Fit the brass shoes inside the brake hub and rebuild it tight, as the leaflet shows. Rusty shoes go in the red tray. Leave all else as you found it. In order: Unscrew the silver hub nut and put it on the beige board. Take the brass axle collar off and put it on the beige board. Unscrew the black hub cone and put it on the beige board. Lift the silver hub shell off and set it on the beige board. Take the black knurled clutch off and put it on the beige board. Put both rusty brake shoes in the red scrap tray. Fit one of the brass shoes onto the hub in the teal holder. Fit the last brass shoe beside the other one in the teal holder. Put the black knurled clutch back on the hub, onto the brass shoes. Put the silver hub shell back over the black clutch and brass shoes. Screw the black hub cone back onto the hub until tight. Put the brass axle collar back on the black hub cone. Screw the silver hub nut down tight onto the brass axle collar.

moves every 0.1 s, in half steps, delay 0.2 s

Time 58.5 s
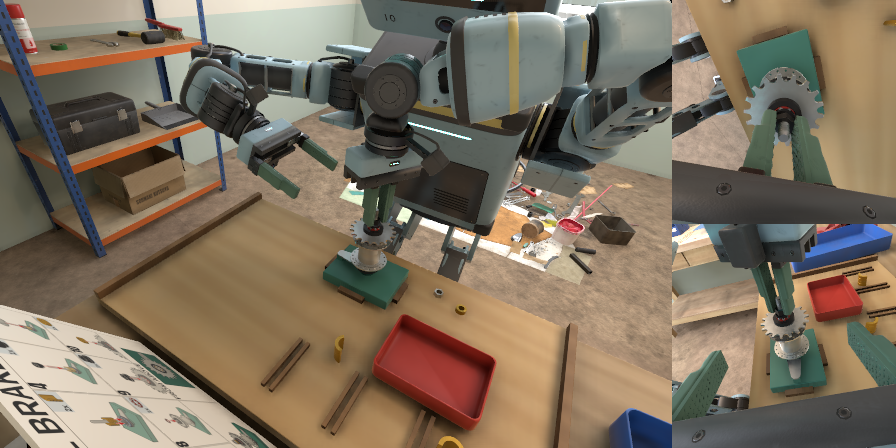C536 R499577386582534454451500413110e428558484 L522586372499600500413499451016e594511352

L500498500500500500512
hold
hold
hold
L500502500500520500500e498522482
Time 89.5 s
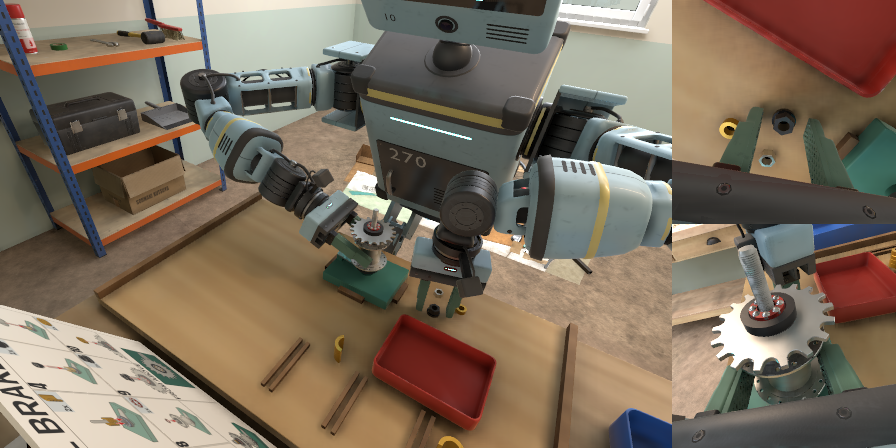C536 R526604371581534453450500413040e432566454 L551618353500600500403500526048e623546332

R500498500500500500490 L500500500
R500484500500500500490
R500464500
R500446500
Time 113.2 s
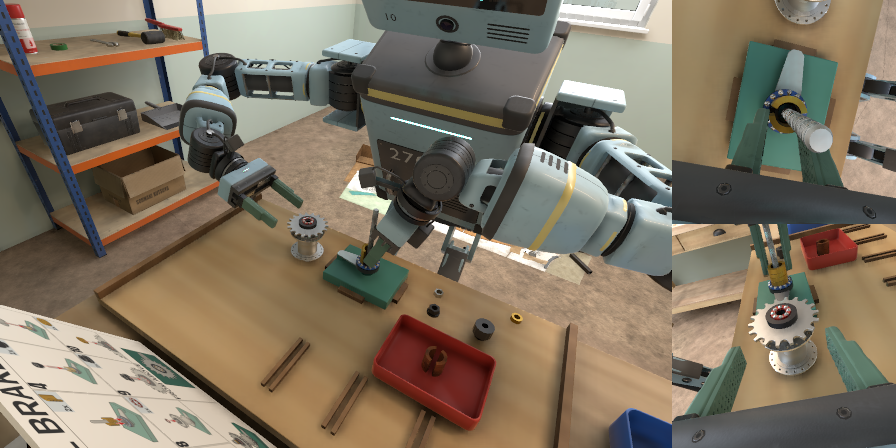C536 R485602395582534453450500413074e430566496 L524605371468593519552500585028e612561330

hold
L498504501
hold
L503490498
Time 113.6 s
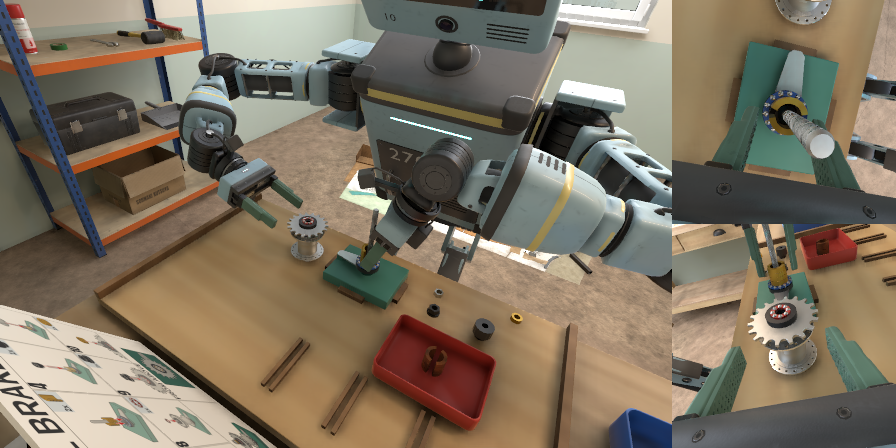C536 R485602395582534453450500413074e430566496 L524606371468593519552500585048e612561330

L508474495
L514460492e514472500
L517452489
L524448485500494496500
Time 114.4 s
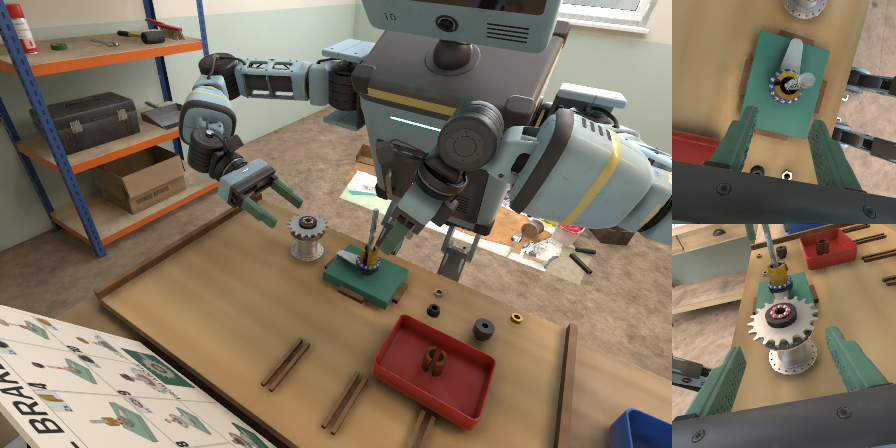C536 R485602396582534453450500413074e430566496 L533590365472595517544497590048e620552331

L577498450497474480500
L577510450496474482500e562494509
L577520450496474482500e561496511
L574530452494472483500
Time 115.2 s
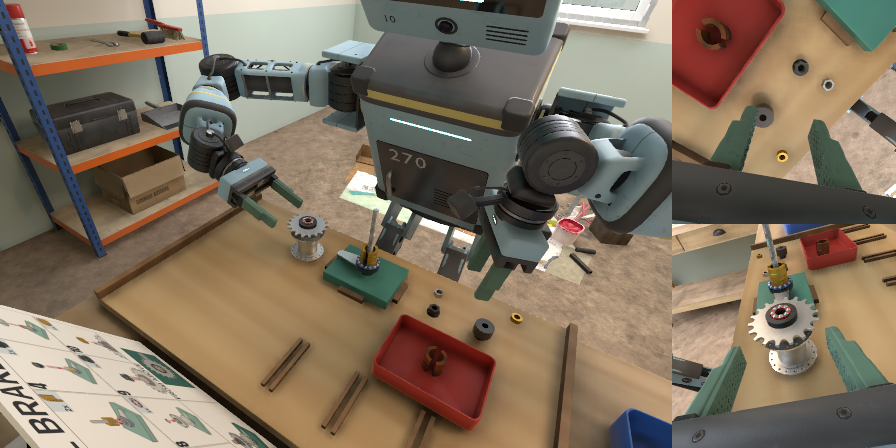C536 R485602395582534453450500413074e430566496 L564598345494600504505496600048e643552334

L515552491496486493500
L503534498498494497500
hold
hold
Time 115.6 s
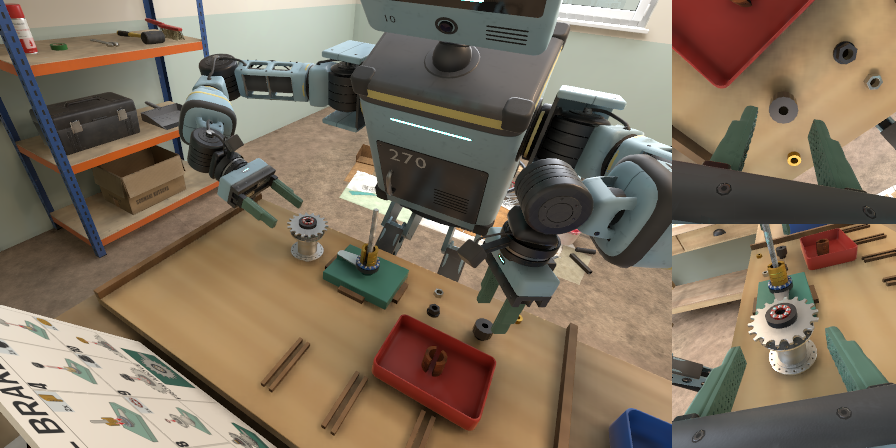C536 R485602395582534453450500413074e430566496 L568609342499600500493500600048e645557335

L500500500
hold
L500508500
L500522500e496500500
L502530499e496506500
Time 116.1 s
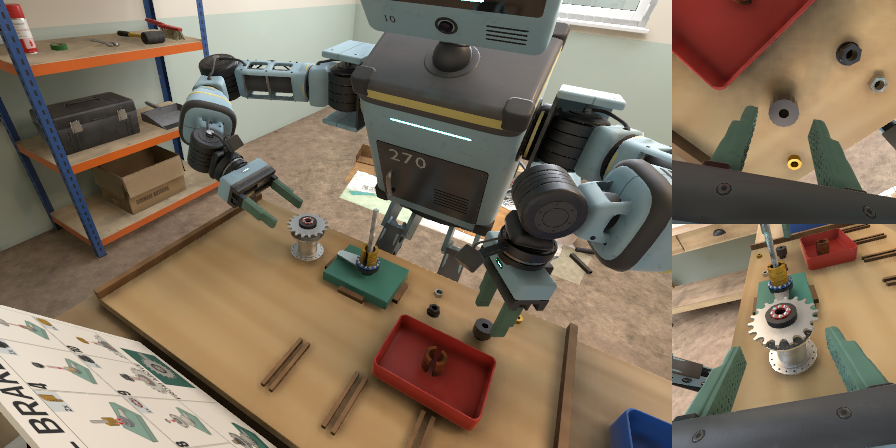C536 R485602395582534453450500413074e430566496 L568609342499600500493500600048e645557334

L502528499499500498500
L501520502
hold
hold
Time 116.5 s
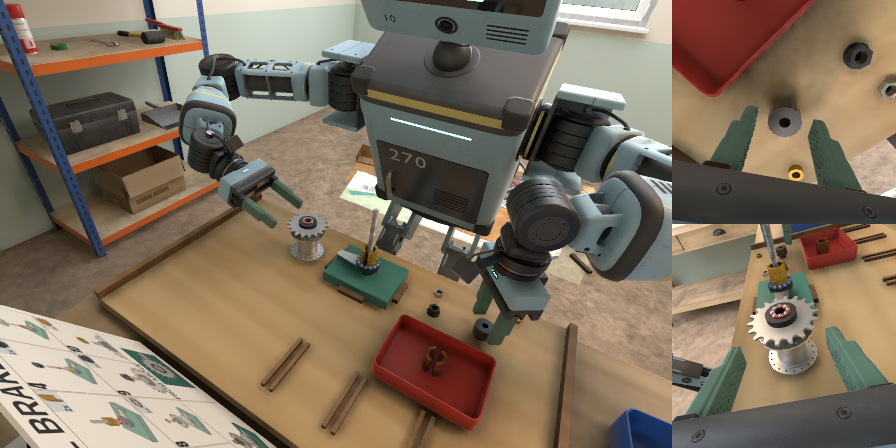C536 R485602395582534453450500413074e430566496 L568615342500600500493500600048e645558334

hold
L502500499500500500460
L502500499500500500460
L500500500500500500460
L500500500500500500471
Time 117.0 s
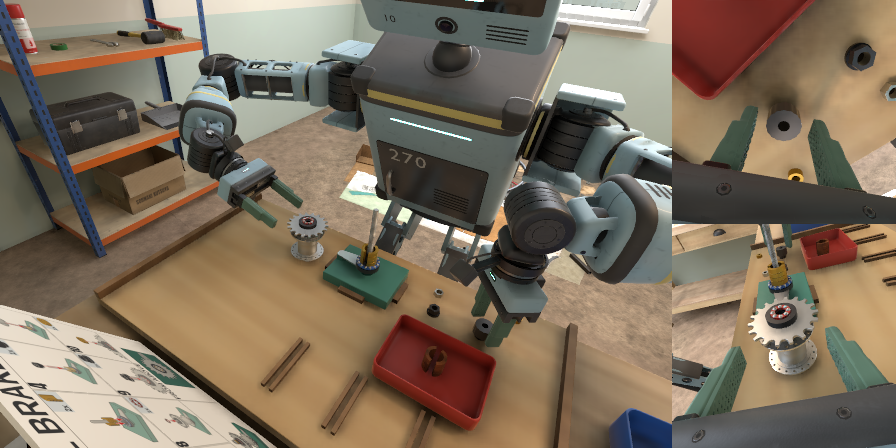C536 R485602395582534453450500413074e430566496 L568615342500600500493500600037e645559334

hold
hold
R500508500 L500490500
R503524498 L498470501500498500500
R508536495 L492444503500492500500
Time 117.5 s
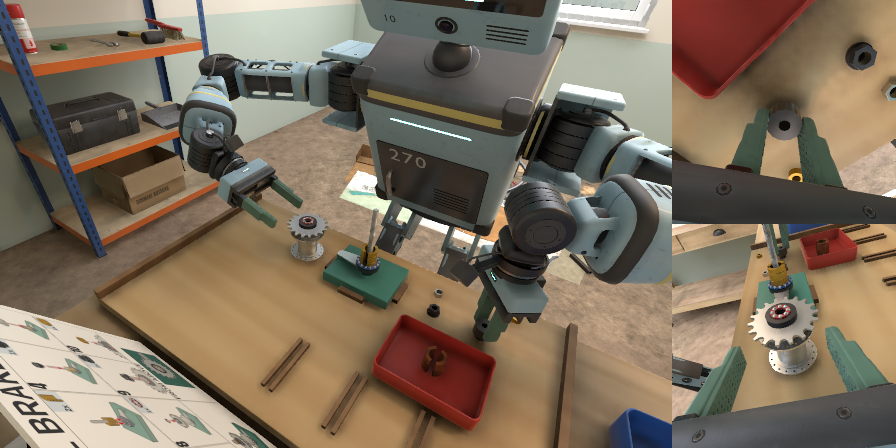C536 R485602395582534453450500413074e430566496 L568615342500600500493500600028e645558334

R514540492 L484422508500486500500
R522534486 L473412517502482499500e469454496
R535526481 L463410523502480499500e455446495
R540520477 L456412527500478500500
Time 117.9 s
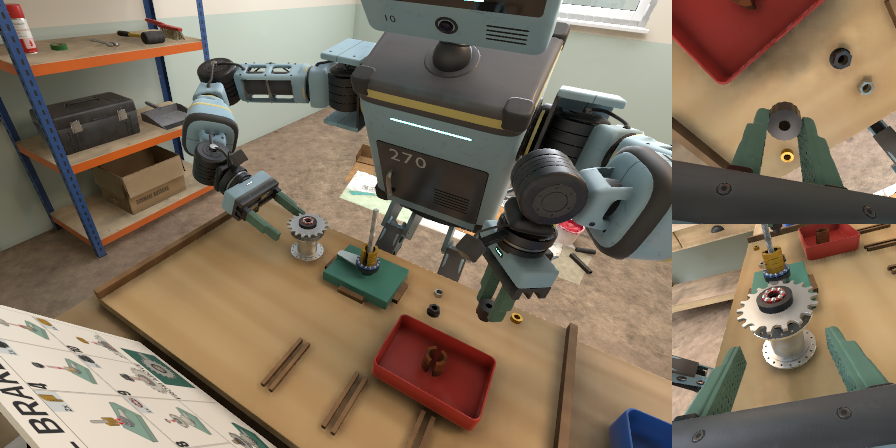C536 R488610394582534453450500413074e429569492 L565600344500600500484500599028e641551334

R538518479 L452416532500478500500
R531512481 L447420535500480500500
R524510485 L442424536499480498500
R516506492 L439428538499478498500
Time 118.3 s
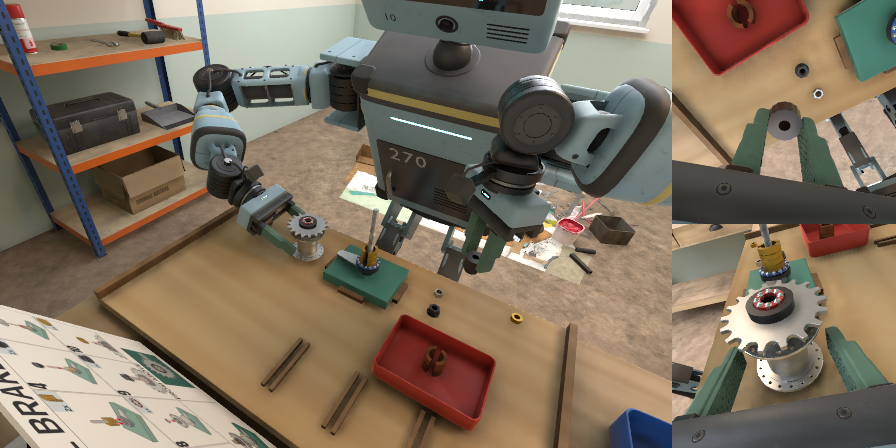C536 R496614389582534454451500413074e429571485 L555581351500600501468499595028e629541333

L436432542500478500500
R500500500 L433436544500480500500e428446524
L430442546500480500500
L428452547498480501500
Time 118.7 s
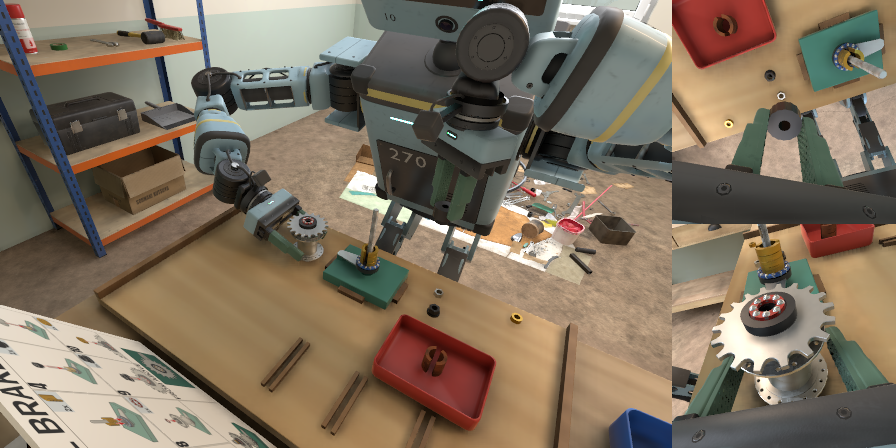C536 R498615388582534453450500413074e429572483 L541566360501600500454500589028e612529337

L430468546498480501500
L440490540501482502500
L457514529501486502500
L473532517500490500500
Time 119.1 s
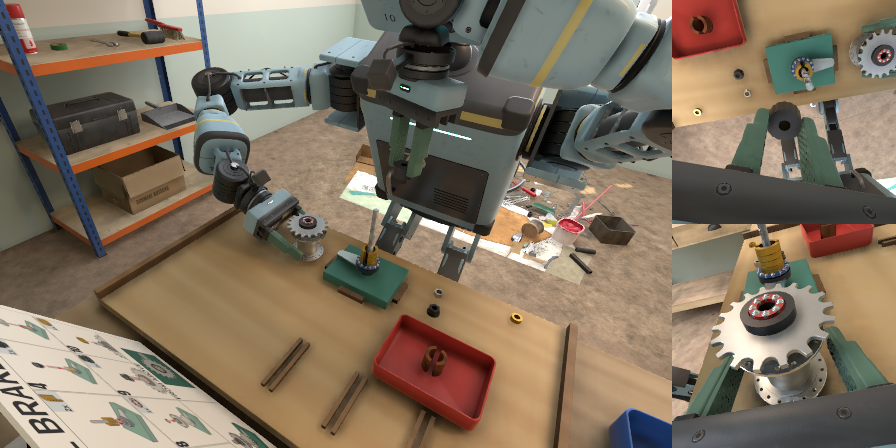C536 R498615388582534453450500413074e429572483 L526559370501600500441500581028e597522343

L486540508500492500500
L495534503
L500516500
hold
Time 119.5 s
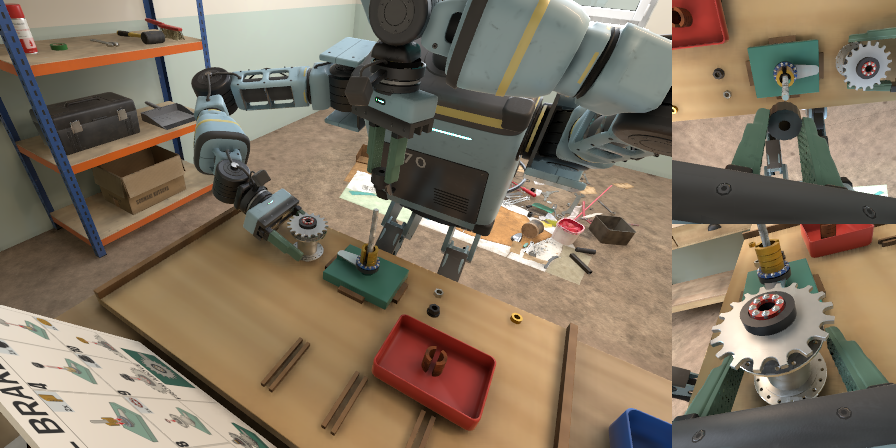C536 R498615388582534453450500413074e429572483 L522567372500600501436500577028e593525343

hold
hold
L501512502500498500500
L501526502
L501532502
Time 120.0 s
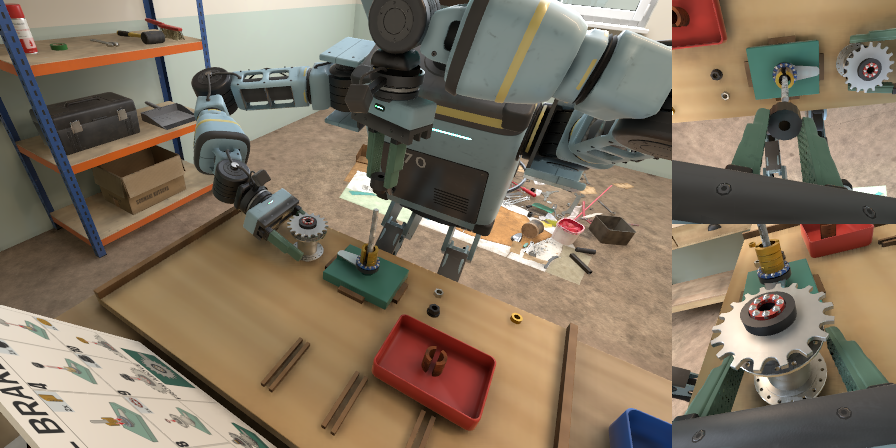C536 R498615388582534453450500413074e429572483 L523567372500600500436500577028e593525343

L501532502498500501500
L501526502
L501520502
L500516500
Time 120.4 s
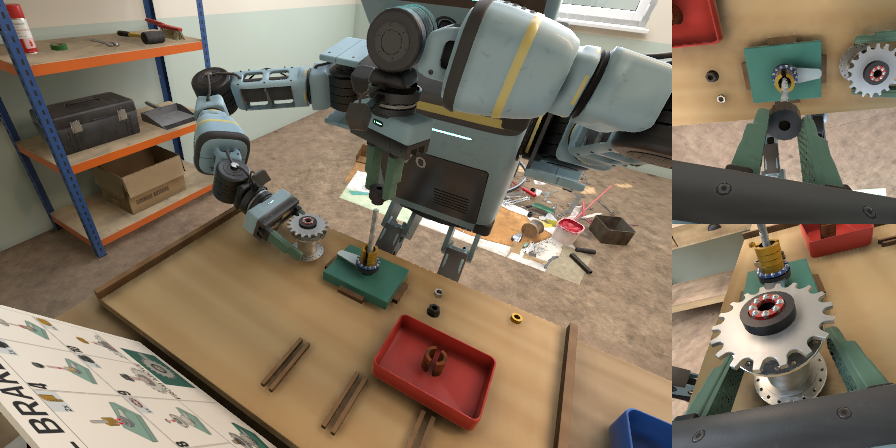C536 R498615388582534453450500413074e429572483 L523574372500600500436500576028e593528342

L500514500e502500499
L500508500
hold
hold
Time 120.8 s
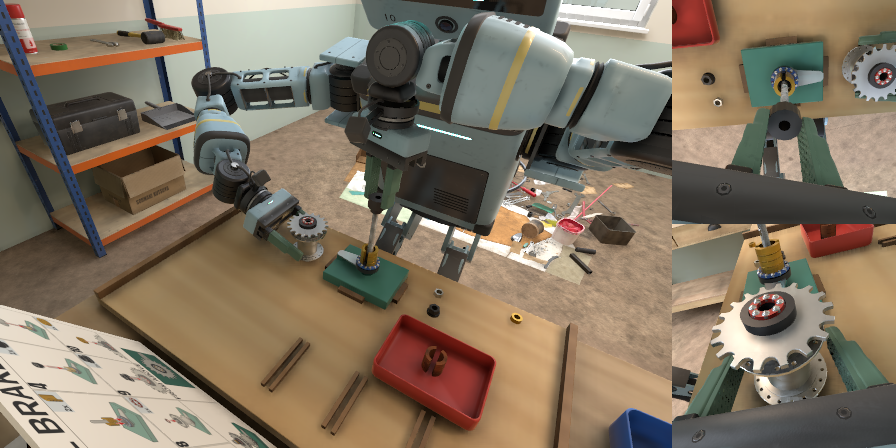C536 R498615388582534453450500413074e429572483 L523577373500600500436500577028e593529341

hold
L499516498
L499534498
L502544499
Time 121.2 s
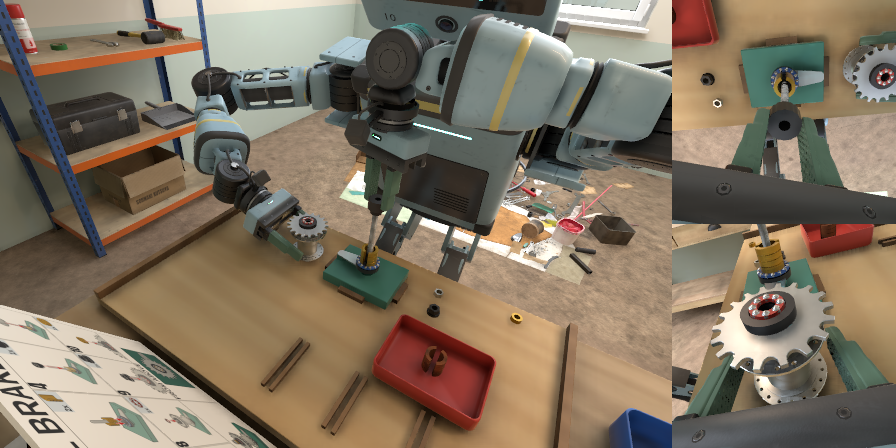C536 R498615388582534453450500413074e429572483 L523579373500600500436500577028e593529341

L502546499
L502546499
L499544498
L499544498
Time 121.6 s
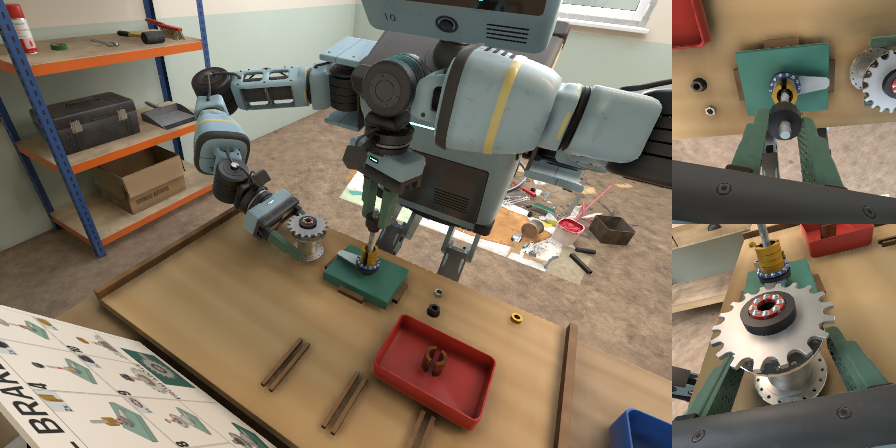C536 R498615388582534453450500413074e429572483 L523589373500600500436500577028e593534339

L500540500
L502528499500508500500
L502514499500516500500
L499506498500520500500
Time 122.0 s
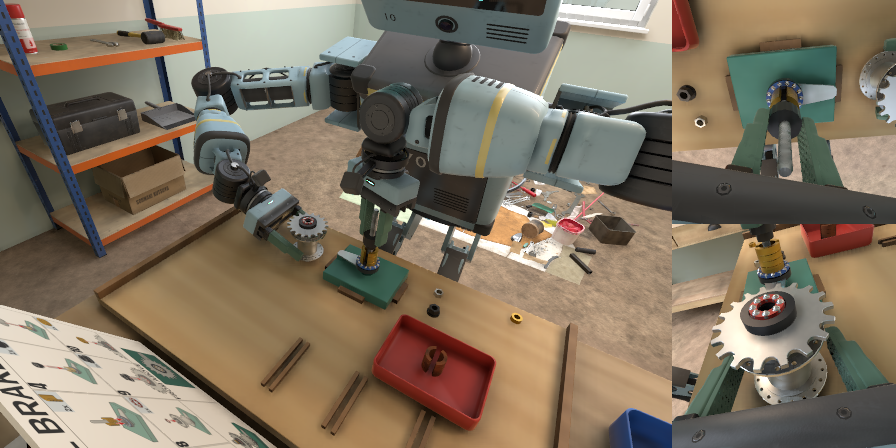C536 R498615388582534453450500413074e429572483 L523597372500600500437500578028e592538338

L497508499500522500500
L500510500500522500500
L502510499500522500500
L502504499500522500500
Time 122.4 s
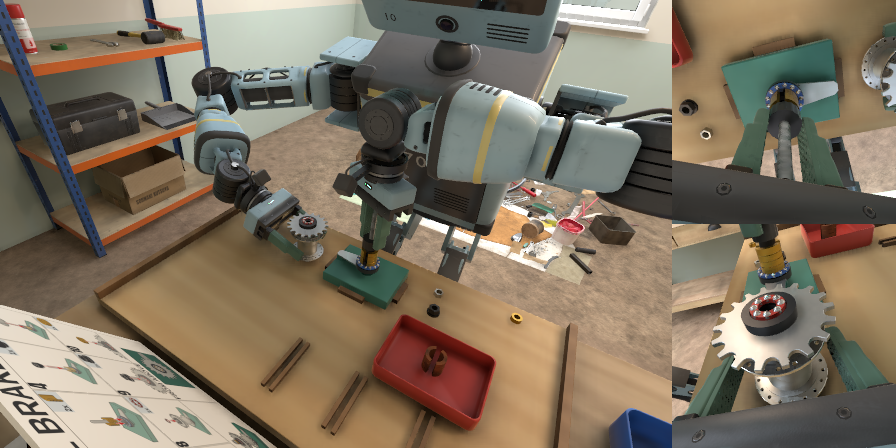C536 R498615388582534453450500413074e429572483 L523598372500600500450500587028e592540338

L500504500500520500500e500500500
L500504500
hold
hold
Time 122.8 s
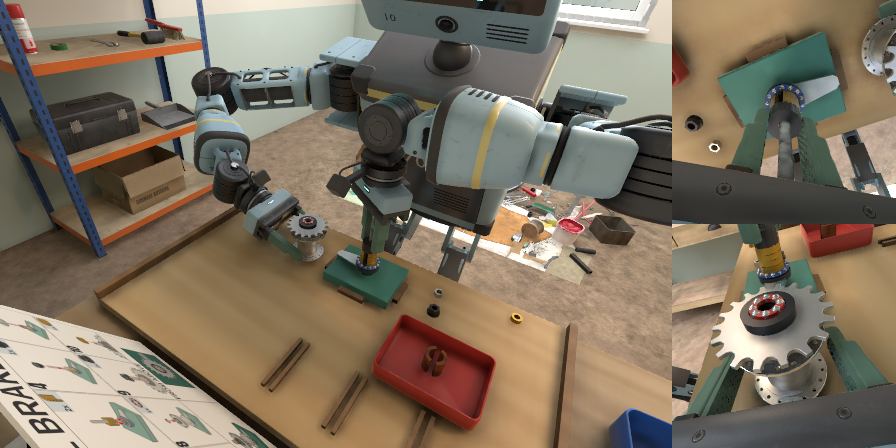C536 R498615388582534453450500413074e429572483 L523599372500600500462500592028e592541337

R500500500500500500460 L500502500500500500510
R500500500500500500460 L500502500500502500508
R500500500500500500460
R500500500500500500460 L500500500500500500500
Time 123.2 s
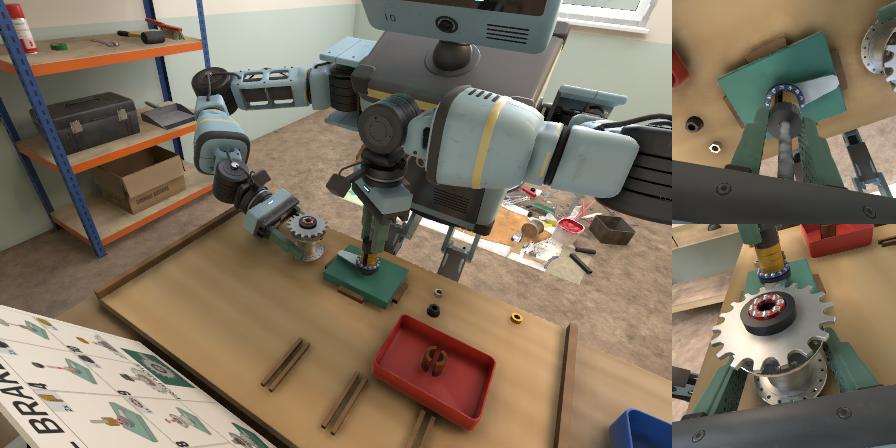C536 R498615388582534453450500413051e429572483 L523599372500600500462500593036e592541337

R500500500500500500460
hold
L500488500
L500470500
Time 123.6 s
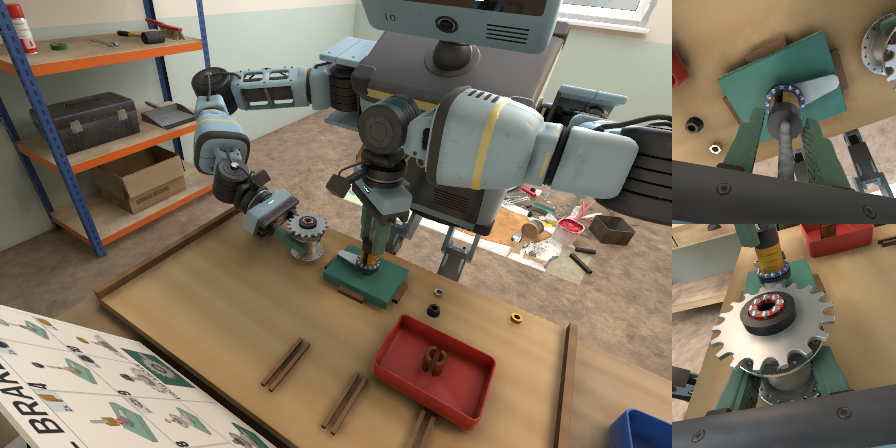C536 R498615388582534453450500413040e429572483 L523599372500600500462500593036e592541337

L500454500
L500444500
R500492500 L500438500
R500476500e498482501 L500438500
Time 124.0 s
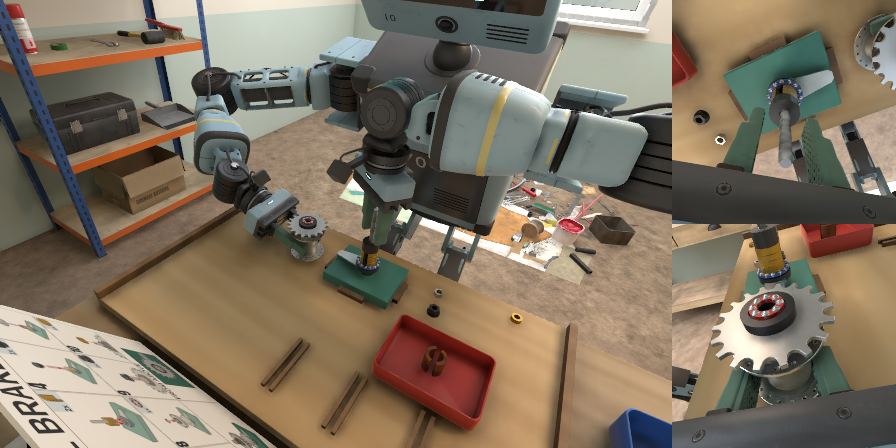C536 R498615388582534453450500413040e429572483 L523591372500600500462500593036e592537338

R502452499 L502440499500496500500
R503434498 L503442498500490500500
R510422496 L512454493500484500500
R516416492 L523472484500480500500
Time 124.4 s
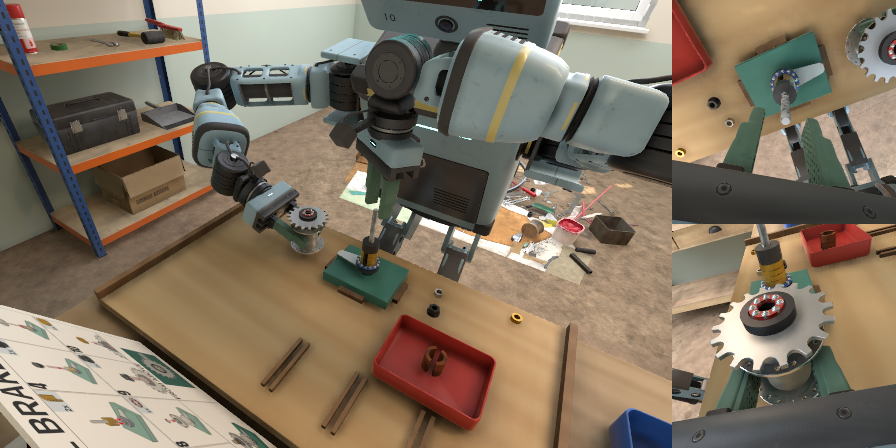C536 R498606388582534453450500413040e428567484 L523578372500600500459500591036e593531340

R523418488 L540500473500474500500
R530420484e499460479 L556526461499464498500e562504483
R537422480e502456468 L564546455499454498500
R542426476e501456464 L567560456500450500500
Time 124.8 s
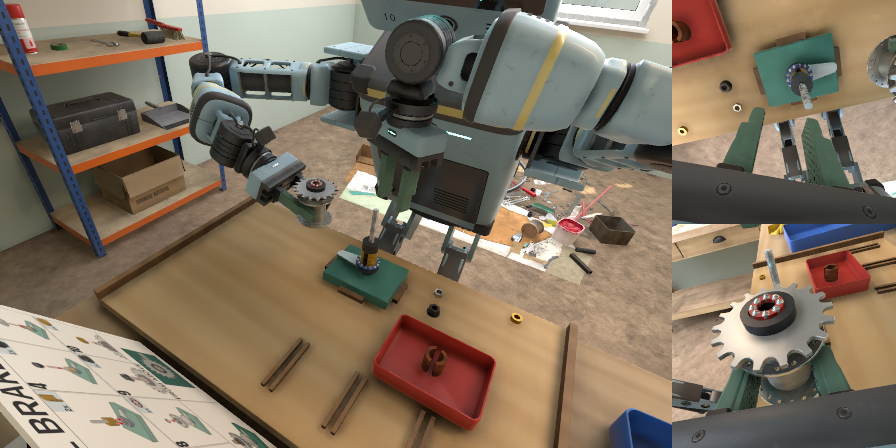C536 R503589385581535453450500413040e428560481 L531577367500600500442500581036e603529338

R547430473 L564572458500448500500
R550436471 L558578461500448500500
R554444469 L548580468500448500500
R555456468 L540584473500450500500
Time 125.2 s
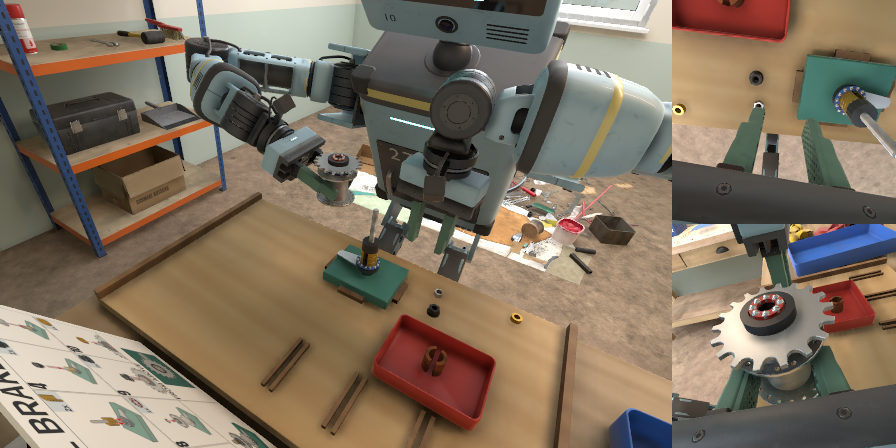C536 R513575379581535454450500413040e429550472 L545591357499600500415500553036e618536334

R552472470 L526578481499462498500
R544490475 L512560493499476498500e508520495
R531510481 L502538499500488500500
R519524488
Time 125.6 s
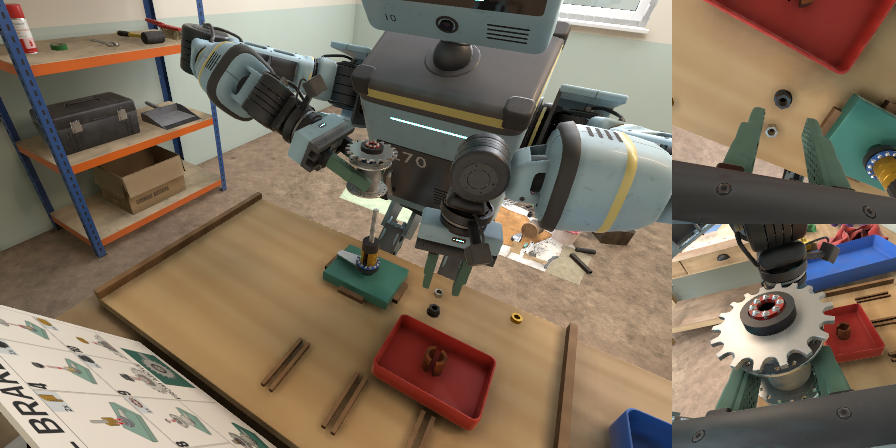C536 R524569373581535454450500413040e433543460 L551607353500600500404500527036e624544332

R508536495
R503544498 L500498500
R501548502
R498546501
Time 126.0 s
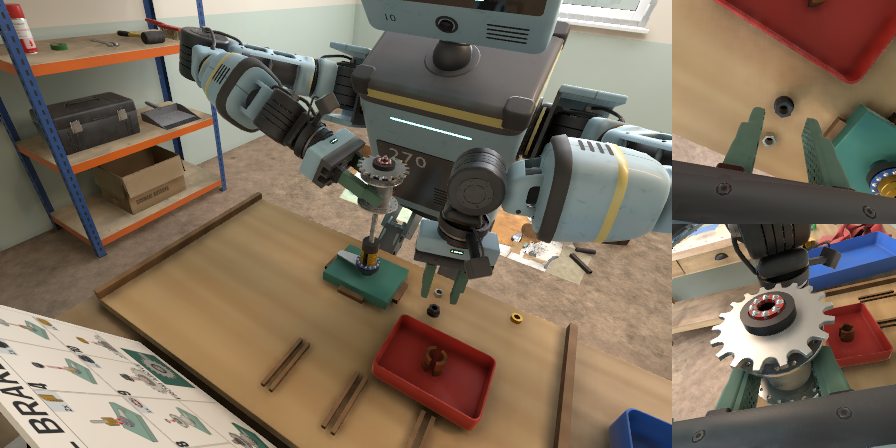C536 R526577371581535453450500413040e433546456 L551609353500600500403500525036e624544332

R498540501
R500532500
R500520500
hold
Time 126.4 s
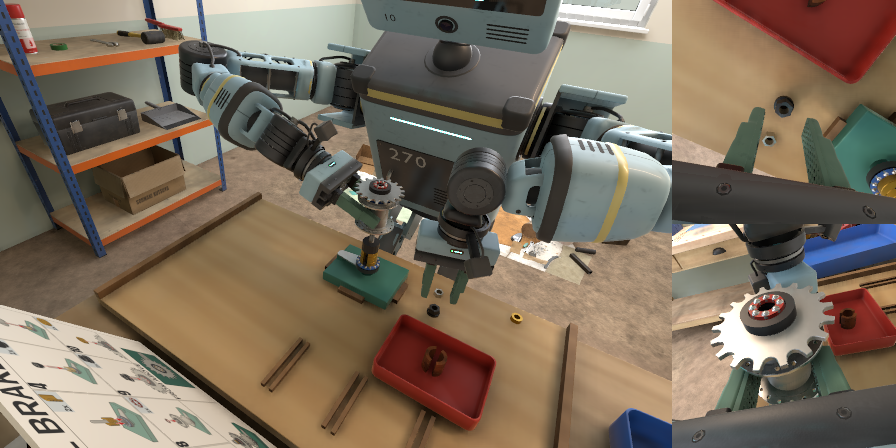C536 R526586371581535453450500413040e433552455 L551609353500600500403500525036e624544332

hold
hold
L500512500
L500524500
L501530502
